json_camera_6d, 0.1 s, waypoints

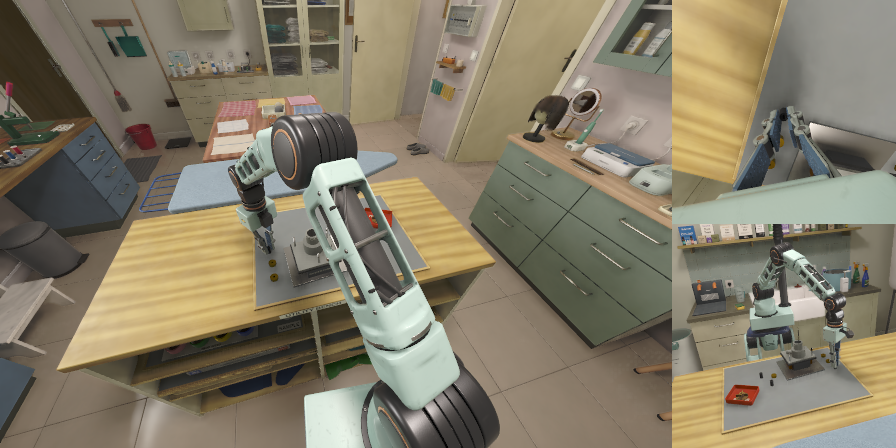R -232 76 798, 0 72 69, 64 -53 56, 13. Base. Camera 649, 0 -72 -69
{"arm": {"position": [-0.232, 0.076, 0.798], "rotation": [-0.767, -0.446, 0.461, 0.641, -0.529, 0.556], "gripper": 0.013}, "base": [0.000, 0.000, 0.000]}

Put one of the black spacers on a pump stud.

{"arm": {"position": [-0.232, 0.061, 0.784], "rotation": [-0.760, -0.454, 0.465, 0.650, -0.524, 0.551], "gripper": 0.008}, "base": [0.000, 0.000, 0.000]}
